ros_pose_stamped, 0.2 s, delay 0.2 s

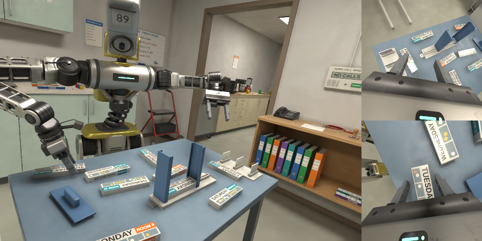R 270 -236 863, 3 42 -91, 100 -6 0, 66. L 431 280 1066, 61 -33 -72, -47 -88 0, 66. Base. Camera 989 -334 1232, -77 59 -24, 57 81 13
right_pose: {position: {x: 0.2698, y: -0.2358, z: 0.8625}, orientation: {x: -0.711, y: -0.669, z: -0.158, w: 0.148}}
right_gripper: {position: 0.0655}
left_pose: {position: {x: 0.4313, y: 0.2798, z: 1.0660}, orientation: {x: 0.900, y: -0.222, z: 0.363, w: 0.091}}
left_gripper: {position: 0.0659}
base: {forward: 0.0000, left: 0.0000, turn_left: 0.000}

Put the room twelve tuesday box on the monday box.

right_pose: {position: {x: 0.2696, y: -0.2352, z: 0.8599}, orientation: {x: -0.712, y: -0.668, z: -0.158, w: 0.148}}
right_gripper: {position: 0.0335}
